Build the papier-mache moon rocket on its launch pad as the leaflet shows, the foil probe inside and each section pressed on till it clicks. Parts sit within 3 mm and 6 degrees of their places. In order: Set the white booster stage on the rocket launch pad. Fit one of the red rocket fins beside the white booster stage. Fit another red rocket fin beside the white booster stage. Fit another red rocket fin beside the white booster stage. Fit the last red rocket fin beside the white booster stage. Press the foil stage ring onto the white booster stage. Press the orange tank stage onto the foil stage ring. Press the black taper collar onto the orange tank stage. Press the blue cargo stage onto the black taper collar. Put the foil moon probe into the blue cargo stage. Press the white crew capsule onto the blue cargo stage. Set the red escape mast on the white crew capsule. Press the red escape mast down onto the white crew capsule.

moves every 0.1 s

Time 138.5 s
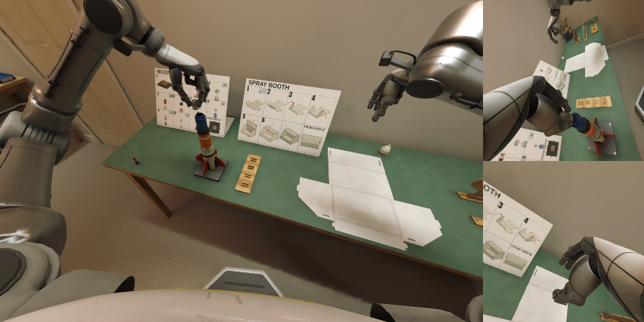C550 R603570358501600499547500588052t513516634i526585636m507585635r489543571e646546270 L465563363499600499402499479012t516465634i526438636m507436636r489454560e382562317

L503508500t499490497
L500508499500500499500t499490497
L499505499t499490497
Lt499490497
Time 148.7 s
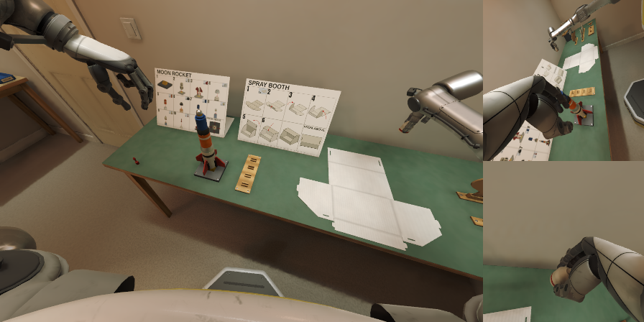C550 R676604386501600500574500567028t515526634i525570636m506571635r489547560e640562281 L428556344501600501403501475027t515471634i526428636m507428636r489457571e357558288

R481458497500495500500t501517496 L451513474
R470465495500492500500t501517496e506484493 L451516474e485515459
R458472494500489501500t501517496e506486491 L451517474e489521463
R451476494500487501500t501517496 L451518475e490515460
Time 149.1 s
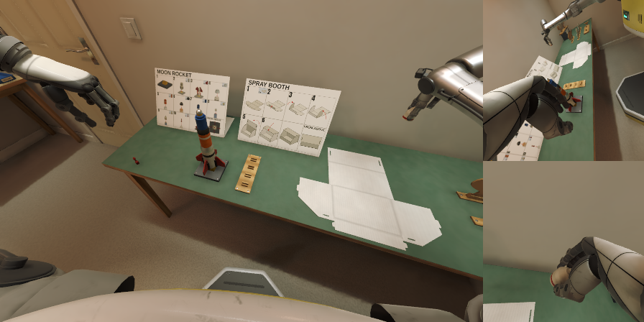C550 R664588385501600500567499575028t515526634i525570636m506571635r489547560e643555277 L407562334501600501403501475027t515471634i526428636m507428636r489457571e349564269

R447478493500487501500t501517496 L453517476e491506460
R446479493500486501500t501517496 L457516477e492499461
R447479493499486501500t501517496 L468512482e495498472
R447480494499486501500t501517496 L478508488e497495482
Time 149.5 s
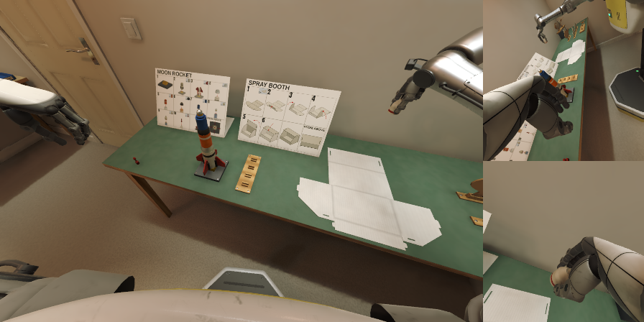C550 R642579383501600500551499586028t515526634i525570636m506571635r489547560e645551275 L390569325501600501403501475027t515471634i526428636m507428636r489457571e346567253

R446480494499486501500t501517496 L489504494e498493491
R447480493500486501500t501517496
R447479493500486501500t501517496 L500499499
R447479493499486501500t501517496
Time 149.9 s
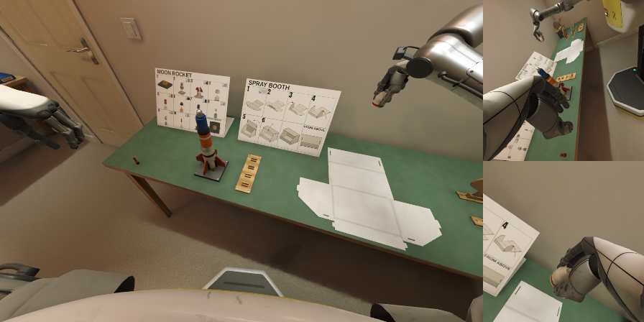C550 R620571380501600501532499595028t515526634i525570636m506571635r489547560e643549277 L387570324500600500403500475027t515471634i526428636m507428636r489457571e346566250

R446479493499486501500t501517496
R446479493500486501500t501517496
R445478493500485501500t501517496
R451480494499487501500t501517496
